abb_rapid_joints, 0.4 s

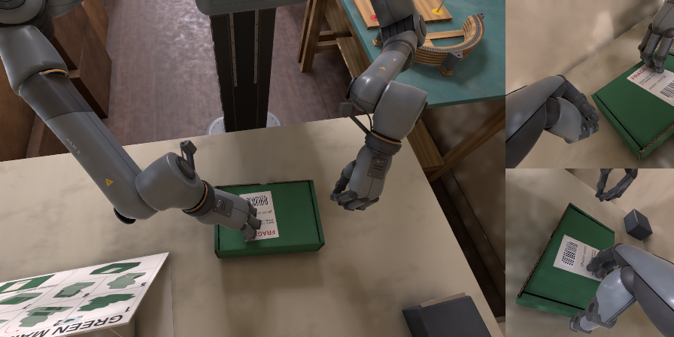R joints 74 63 -96 81 -55 40 124, 572 -155 900, -4 -12 -99, 36 93 -13, 77, tips 16 0 124, 28 93 124, 6 93 124, -17 93 121. L joints 24 36 -31 111 39 -69 34, 576 89 932, -9 -25 -97, -95 31 1, 0, tips 17 -40 123, 24 -52 124, 6 -50 124, -13 -51 121. Torso joints 691. Base. Camera 776 -146 1520, -45 10 -89, 20 98 1
T_ROB_R: MoveAbsJ [73.8,63.2,-96.1,81.1,-55.2,40.4,123.7], vmax, fine, tool0;
T_ROB_R: g_MoveTo 76.6;
T_ROB_R: Set_thumb [16.4,-0.1,123.6];
T_ROB_R: Set_index [27.8,93.4,124.4];
T_ROB_R: Set_middle [5.6,92.5,124.1];
T_ROB_R: Set_ring [-16.8,93.4,120.9];
T_ROB_L: MoveAbsJ [23.9,35.7,-31.2,111.3,39.0,-69.1,34.1], vmax, fine, tool0;
T_ROB_L: g_MoveTo 0.0;
T_ROB_L: Set_thumb [16.6,-40.3,123.1];
T_ROB_L: Set_index [23.9,-51.7,124.3];
T_ROB_L: Set_middle [5.6,-50.5,124.2];
T_ROB_L: Set_ring [-13.0,-51.3,120.7];
Set_torso [691.1];
Set_base [0.0,0.0,0.0];

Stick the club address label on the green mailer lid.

T_ROB_R: MoveAbsJ [79.8,71.9,-98.1,90.9,-55.5,40.6,129.5], vmax, fine, tool0;
T_ROB_R: g_MoveTo 83.9;
T_ROB_R: Set_thumb [16.5,-3.1,123.6];
T_ROB_R: Set_index [27.8,96.4,124.4];
T_ROB_R: Set_middle [5.6,97.2,124.3];
T_ROB_R: Set_ring [-16.8,96.4,120.8];
T_ROB_L: MoveAbsJ [21.7,40.5,-30.2,119.3,38.6,-72.8,34.2], vmax, fine, tool0;
T_ROB_L: g_MoveTo 68.7;
T_ROB_L: Set_thumb [16.6,1.6,124.3];
T_ROB_L: Set_index [28.0,-94.4,125.2];
T_ROB_L: Set_middle [5.6,-92.5,125.7];
T_ROB_L: Set_ring [-16.2,-91.3,122.5];
Set_base [0.2,0.0,0.0];
